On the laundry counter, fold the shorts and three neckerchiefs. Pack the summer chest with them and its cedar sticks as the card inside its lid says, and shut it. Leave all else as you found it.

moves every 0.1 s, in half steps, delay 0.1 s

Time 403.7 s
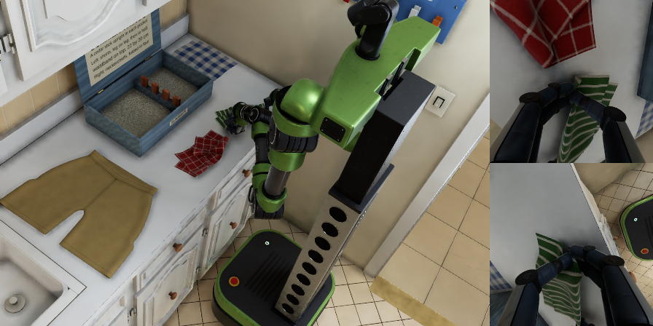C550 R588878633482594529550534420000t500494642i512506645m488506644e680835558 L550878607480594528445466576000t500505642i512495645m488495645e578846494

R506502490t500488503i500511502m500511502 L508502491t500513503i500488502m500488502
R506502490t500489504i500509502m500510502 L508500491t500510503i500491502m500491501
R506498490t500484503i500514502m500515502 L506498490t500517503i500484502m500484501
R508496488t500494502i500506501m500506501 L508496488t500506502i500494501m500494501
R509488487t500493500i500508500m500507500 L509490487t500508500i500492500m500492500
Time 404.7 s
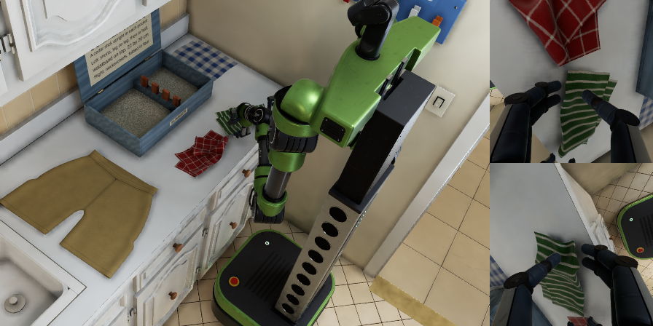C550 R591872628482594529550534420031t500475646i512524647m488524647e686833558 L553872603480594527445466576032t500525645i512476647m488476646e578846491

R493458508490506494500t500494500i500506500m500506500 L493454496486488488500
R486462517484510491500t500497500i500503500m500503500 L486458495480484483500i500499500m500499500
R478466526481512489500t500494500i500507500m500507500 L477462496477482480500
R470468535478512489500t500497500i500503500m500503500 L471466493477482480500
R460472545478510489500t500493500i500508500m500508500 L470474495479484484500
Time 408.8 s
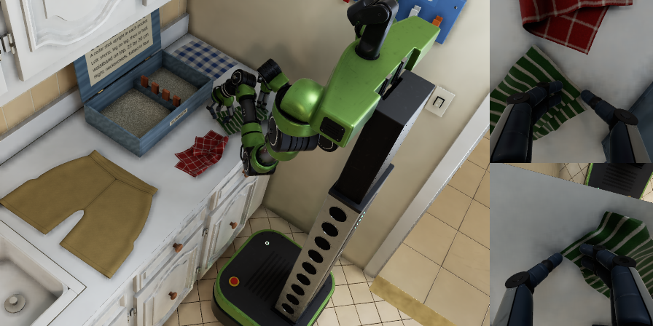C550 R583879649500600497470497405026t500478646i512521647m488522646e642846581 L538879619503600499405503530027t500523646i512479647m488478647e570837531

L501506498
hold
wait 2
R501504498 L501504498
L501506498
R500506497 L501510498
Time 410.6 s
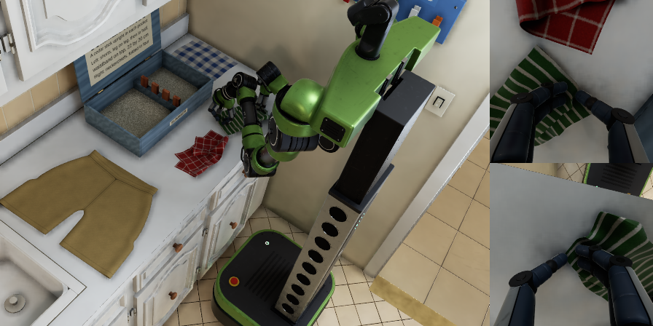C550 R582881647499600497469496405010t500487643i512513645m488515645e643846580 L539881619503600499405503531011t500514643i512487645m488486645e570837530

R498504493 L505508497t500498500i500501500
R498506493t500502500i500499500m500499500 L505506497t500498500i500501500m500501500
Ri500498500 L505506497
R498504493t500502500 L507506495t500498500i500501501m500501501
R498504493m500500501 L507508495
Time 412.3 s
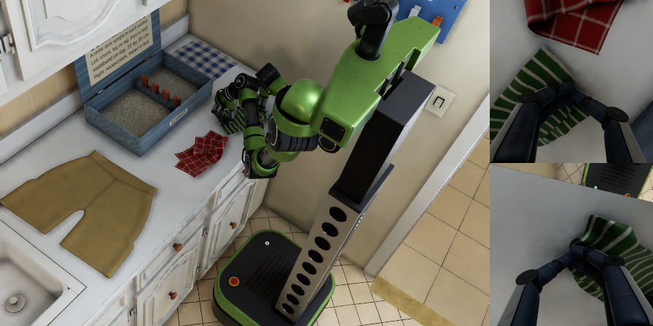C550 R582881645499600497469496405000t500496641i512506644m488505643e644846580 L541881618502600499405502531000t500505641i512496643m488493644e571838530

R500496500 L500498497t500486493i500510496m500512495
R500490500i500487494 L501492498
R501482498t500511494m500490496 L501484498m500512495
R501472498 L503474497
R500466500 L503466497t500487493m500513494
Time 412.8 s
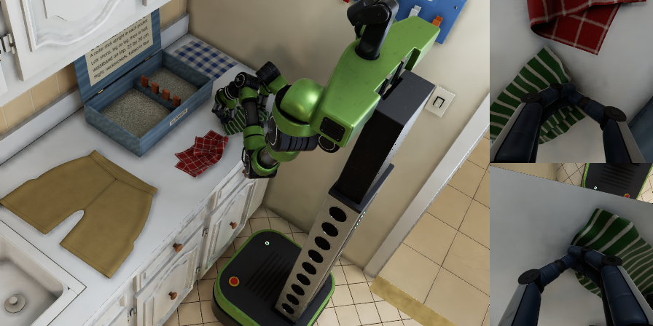C550 R582878645499600497469496405000t500499640i512503643m488503643e643846580 L541878618502600499405503531000t500504641i512498643m488494644e571837530

R502462501t500512494i500489495 L503462497i500509495
R502460501m500490495 L503460497
R503466500t500495505i500501503m500501503 L501466498
R500478500t500495505 L501478498i500509496
Rt500497504
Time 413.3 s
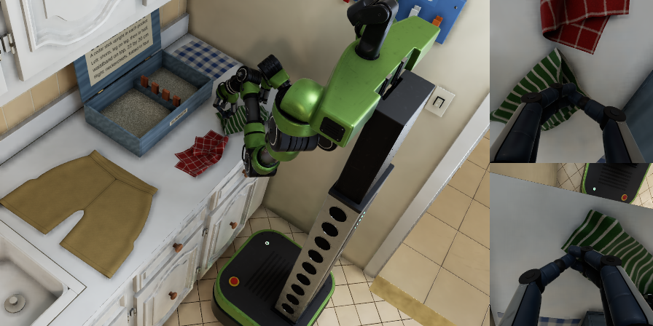C550 R582870646499600497469496405000t500496644i512504646m488505646e641846582 L541870618502600499405502531000t500503641i512498643m488494644e571837531

Rt500505498i500494498m500495498
Rt500506497
Rt500501499i500498499m500499499
Rt500501500i500498499m500499500
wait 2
R500500497500496500500i500498499
R501502496500490500500t500501499
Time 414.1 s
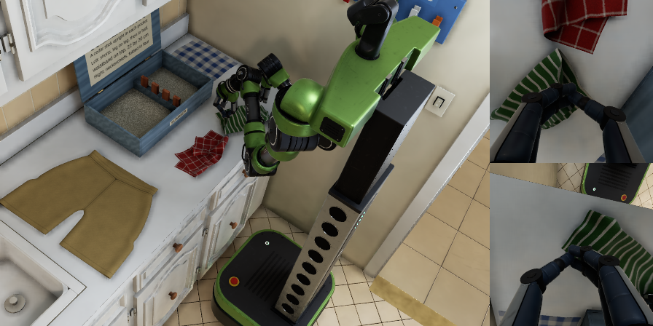C550 R582870646499600496469496405000t500496645i512504647m488505646e640846582 L541870618502600499405503531000t500503641i512498643m488494644e571837531

R500502494500482500500t500498500i500501500m500501500
R501504493500476500500t500496501i500503500m500503500
R499502492502474501500t500490501i500509500m500509500
R499504492502474501500t500494501i500506500m500505500
R499506492500474500500t500491500i500509500m500509500
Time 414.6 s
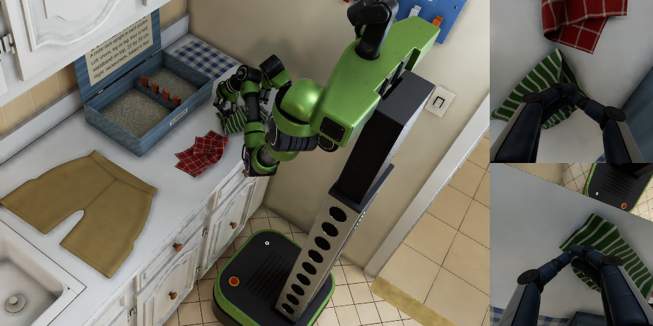C550 R581870645499600497486497401004t500489646i512510646m488510646e643846580 L541870618502600499405503531000t500503641i512498643m488494644e571837531

R501506493500472500500t500496500i500504500m500504500
R501506493500472500500t500493500i500507500m500507500
R500508494502472501500t500496500m500504500
R500508494500474500500t500494500i500506500m500506500
R501510493500474500500
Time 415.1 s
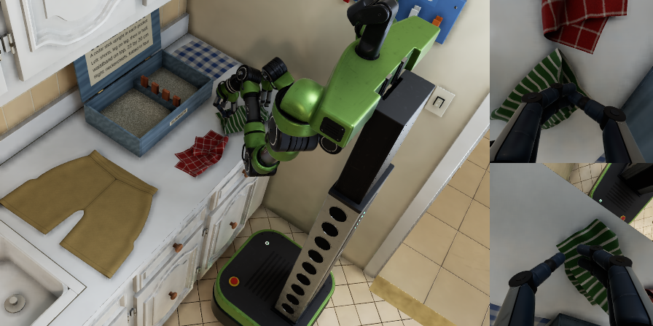C550 R581872643500600497507496400019t500481646i512518647m488517646e646846578 L541870618502600499405503531000t500503641i512498643m488494644e571837531

R501508493500474500500t500495500i500505500m500505500
R502510494502472501500t500496500i500505500m500505500
R502512494500472500500t500496500
R502514494500474500500t500496500i500504500m500504500
R501518496500474500500i500503500m500503500
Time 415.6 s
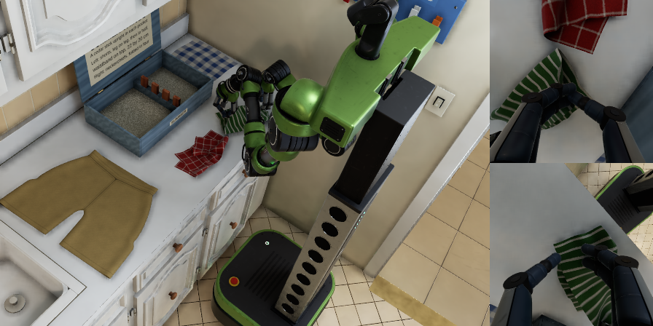C550 R581874642501600497527496404032t500475646i512524647m488524646e649846576 L541870618502600499405503531000t500503641i512498643m488494644e571837531

R501524496502476501500
R501532496
R500534497
R501524498499498502500
hold
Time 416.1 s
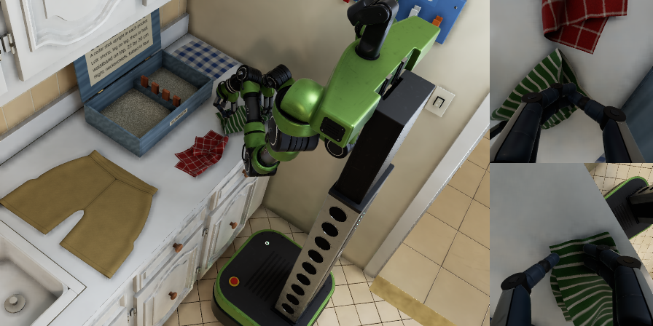C550 R581879642501600497537497407035t500473646i512526647m488526646e651845574 L541870618502600499405503531000t500503641i512498643m488494644e571837531

R501504498
hold
hold
hold
hold
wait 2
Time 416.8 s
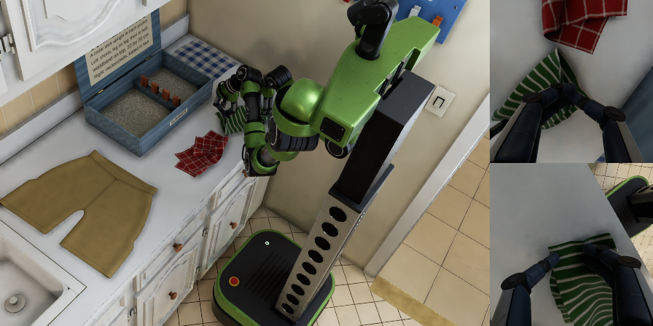C550 R581880642501600496537496407035t500473646i512526647m488526646e651845574 L541870618502600499405503531000t500503641i512498643m488495644e571837531

R501502498
R501504498
R501506498
R501508498
R501508498
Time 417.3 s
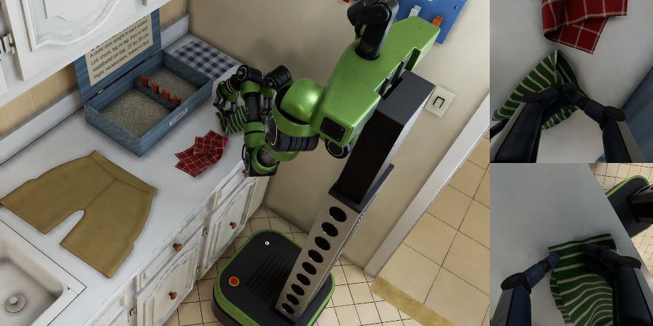C550 R581880642501600497537497407035t500473645i512526647m488526646e651845573 L541870618502600499405503531000t500503641i512498643m488495644e571837531

hold
Rt500501500i500499500
Rt500504499i500497499m500497499
Rt500507498i500494499m500494499
Rt500507498
Rt500506499i500495499m500495499
Ri500496499m500496499
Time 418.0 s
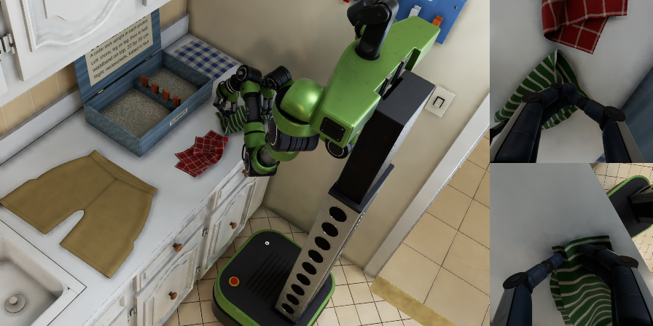C550 R581881642501600497537497407023t500480643i512521646m488521646e651845573 L541870618502600499405503531000t500503641i512498643m488495644e571837531

R500506497t500503500
Ri500497500
Rt500500501i500499501m500499501
Rt500498501i500500501m500500501
Rt500501501i500499500m500499500
R501506498i500498500m500497500
Rt500503500i500497499
Rt500503499m500497499
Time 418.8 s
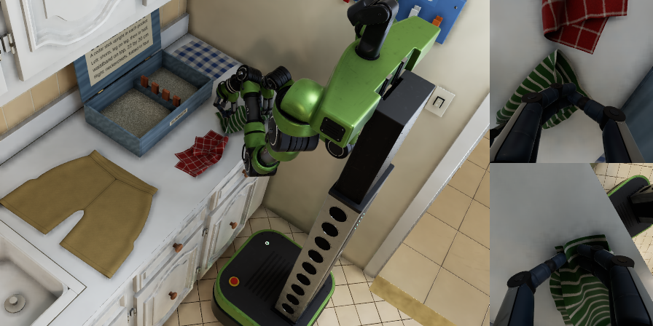C550 R581881642501600497537497407014t500484643i512516645m488516646e651845573 L541870618502600499405503531000t500503641i512498643m488495644e571837531

Rt500503499i500497499m500497499
hold
Ri500498500m500498500
R501506498
hold
Rt500501501i500499500m500499500
hold
Ri500499500m500499500
Rt500501500i500498500m500499500
Rt500501500m500498500
hold
Rt500501500i500498500
Rt500502500
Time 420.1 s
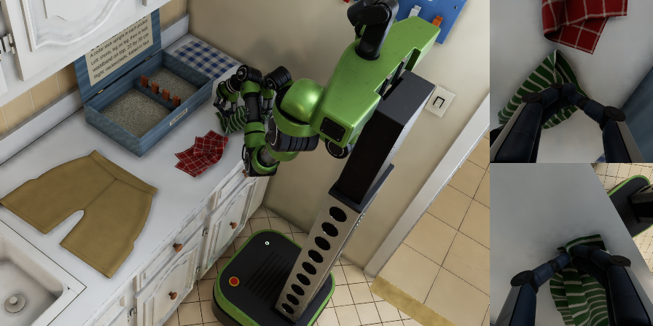C550 R581881642501600497537497407006t500489643i512512645m488511645e651845573 L541870618502600499405503531000t500503641i512498643m488495644e571837531

hold
Ri500498500m500499500
hold
Ri500498500
Rm500499500
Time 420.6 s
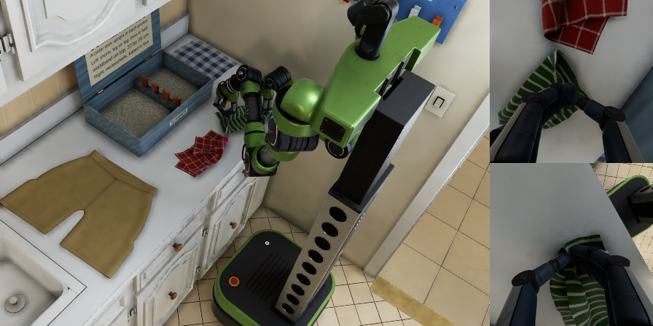C550 R581881642501600497537496407004t500490643i512512645m488511645e651845573 L541870618502600499405503531000t500503641i512498643m488495644e571837531

Rt500502500
R501508498i500498500
Rm500499500
Ri500497500m500498500
Rt500504499i500495499m500496499
R501506498t500511495i500490496m500491496
Rt500516492i500485494m500487494
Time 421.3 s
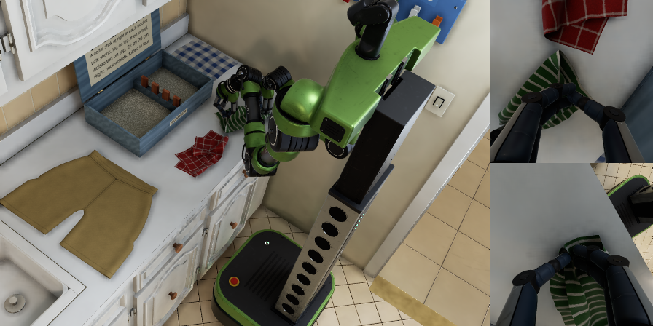C550 R581881642501600497537496407001t500491643i512510645m488509645e651845573 L541870618502600499405503531000t500503641i512498643m488495644e571837531

R501502498t500515492m500487494
R501496498m500488495
R501490498501500498500 L501498498500502500500
R500484500 L503494497500506500500
R500476500t500514493i500488495 L501488496500510500500
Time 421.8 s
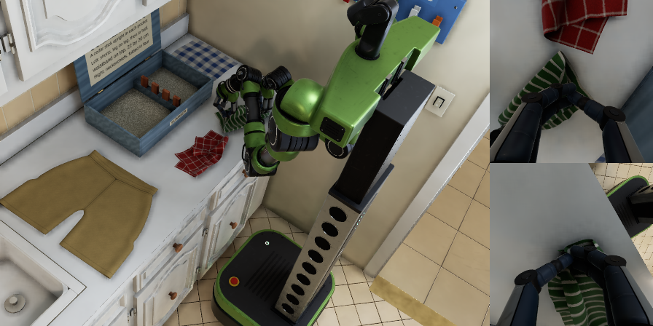C550 R582880642501600497537496407000t500494642i512507644m488507644e651845574 L541870618502600499405503531000t500503641i512498643m488495644e571837531

R500468500503500497500 L502486494500514500500
R499464502 L502484494500516500500
R499462502503500497500m500488495 L502484494500516500500
R502462501503500497500 L502484494502516501500
R502460501503500497500 L502484494502516501500
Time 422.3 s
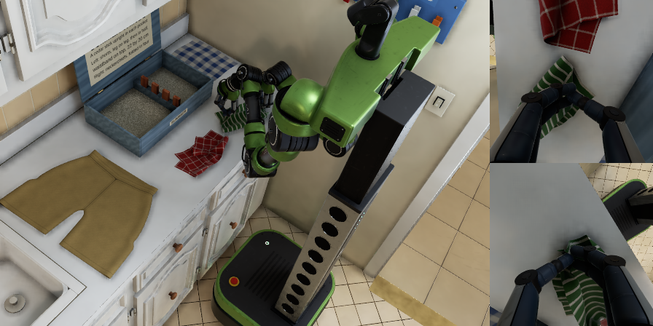C550 R581873643503600498537497407000t500494642i512507644m488507644e649846576 L542866617502600498409503541000t500503641i512498643m488495644e571837530

R502460501503500497500t500514493 L504484495500516500500
R500462503503500497500 L504484495501516498500
R502470501 L501486496500514500500
R500478500500500497500 L501490496500510500500
R500486500m500487494
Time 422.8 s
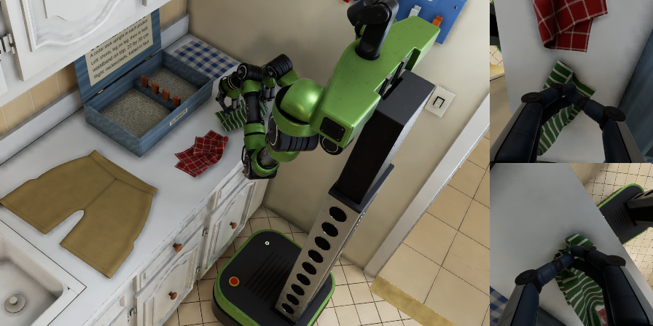C550 R582864643505600500537498407000t500494642i512507644m488507644e646846578 L542863617502600499414502552000t500503641i512498643m488495644e571838529

R500494500501500498500 L503498497
hold
hold
hold
hold
hold
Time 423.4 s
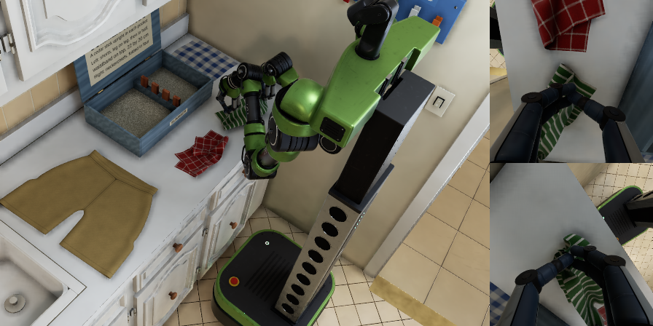C550 R581863644506600501537498407000t500494642i512507644m488507644e645846579 L542862616502600499415502553000t500503641i512498643m488495644e571838529

R498492499 L500494500
R497482500502500501500 L500484500502502501500
R493468505504500501500 L497470500
R491460508506500502500 L496462502502504501500
R488454511507500504500 L495456503502504501500
R487454512506500502500 L495456503502504501500
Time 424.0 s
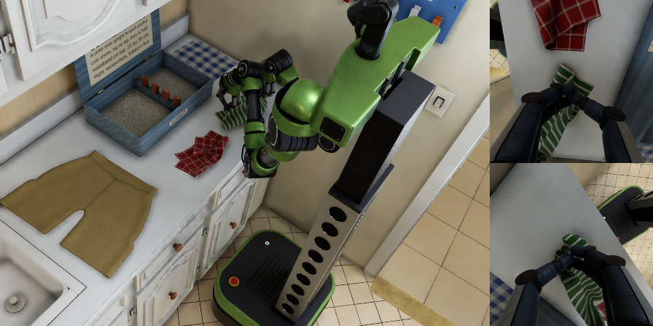C550 R580857645505600503537501407000t500494642i512507644m488507644e642846581 L542857617501600499416501554000t500503641i512498643m488495644e570837531

R487456512506500502500 L493456505
R485456514506500502500 L493456505500502503500
R485456514506498502500 L492456506502502504500
R484456515506498502500 L492456506503502505500
R481458515506498502500 L490458505505500507500
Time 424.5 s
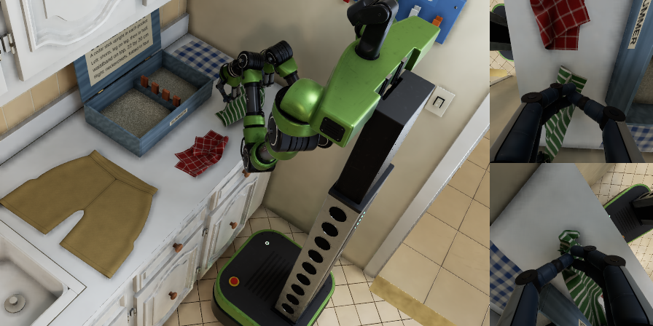C550 R577847648503600507538506408000t500494642i512507644m488507644e635845587 L540847618499600500417499556000t500503641i512498643m488495644e569835535

R481458515506498502500 L489458506505500507500
R480458517506498502500 L489458509505500507500
R480458520506498502500 L488458511505500507500
R479460521506498502500 L487458512505500507500
R479462521506498502500 L485460511503500505500
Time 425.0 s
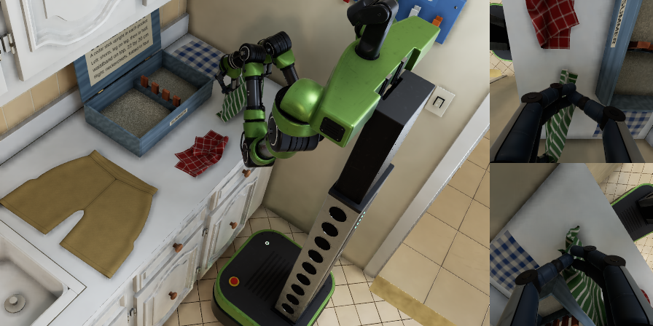C550 R572838653501599512539511409000t500494642i512507644m488507644e627844593 L537837621494600504417493556000t500503641i512498643m488495644e568832540

R480468517506498502500 L488466508503500505500
R487476512 L492474506
R492486506 L496486502
hold
hold
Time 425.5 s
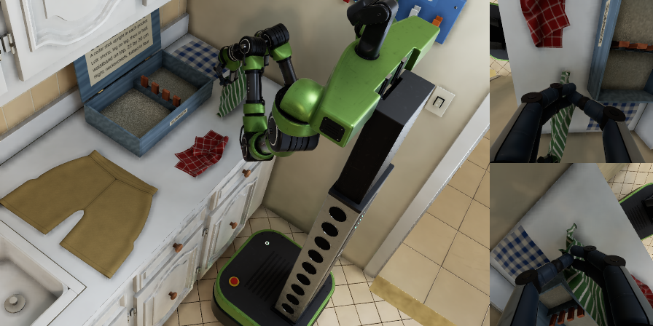C550 R568832656500599515540514409000t500494642i512507644m488507644e622842596 L535831622491599506418490556000t500503641i512498643m488495644e568830543

hold
hold
hold
hold
R503500497
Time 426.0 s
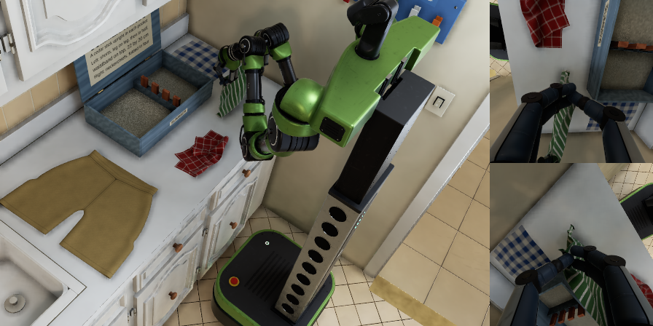C550 R568832656500599515540514409000t500494642i512507644m488507644e622842596 L535831623491599506418490556000t500503641i512498643m488495644e568830543

hold
hold
hold
hold
hold
